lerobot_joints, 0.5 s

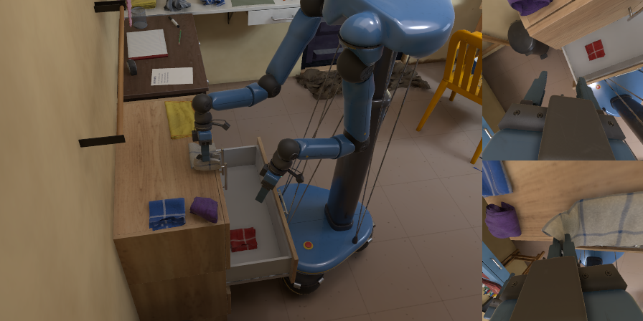R joints -24 27 78 16 -95 27, 553 68 882, 3 32 -95, 1 -95 -32, 9. L joints 18 -20 132 6 -93 -52, 367 286 879, 35 0 -94, -54 -82 -20, 60. Torso joints 691. Base. Camera 643 1333 2124, -13 -70 -71, -98 17 1
{"right_j1.pos": -24.4, "right_j2.pos": 26.8, "right_j3.pos": 78.0, "right_j4.pos": 16.4, "right_j5.pos": -95.3, "right_j6.pos": 27.0, "right_grip.pos": 9, "left_j1.pos": 18.4, "left_j2.pos": -19.7, "left_j3.pos": 132.2, "left_j4.pos": 6.2, "left_j5.pos": -93.2, "left_j6.pos": -51.9, "left_grip.pos": 63, "t1.pos": 691.0, "forward.pos": 0.0, "left.pos": 0.0, "turn_left.pos": 0.0}

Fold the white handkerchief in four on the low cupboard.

{"right_j1.pos": -15.6, "right_j2.pos": 21.6, "right_j3.pos": 85.2, "right_j4.pos": 26.1, "right_j5.pos": -95.3, "right_j6.pos": 19.9, "right_grip.pos": 5, "left_j1.pos": 18.4, "left_j2.pos": -19.7, "left_j3.pos": 132.2, "left_j4.pos": 6.1, "left_j5.pos": -93.1, "left_j6.pos": -51.9, "left_grip.pos": 63, "t1.pos": 691.0, "forward.pos": 0.1, "left.pos": -0.1, "turn_left.pos": 0.0}
